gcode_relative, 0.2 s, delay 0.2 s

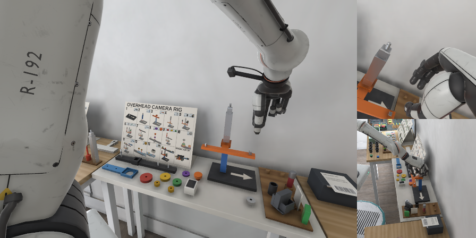R 693 -76 276, 9 3 -100, 98 20 9, 42, tips 21 35 176, 34 99 178, 9 98 178, -14 57 93, -30 56 83. Camera 74 -211 481, 72 62 -31, 65 -76 1

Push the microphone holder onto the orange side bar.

G91 G1 X1.2 Y-20.5 Z-38.7 A-0.6 B1.6 C-1.2 S42.7
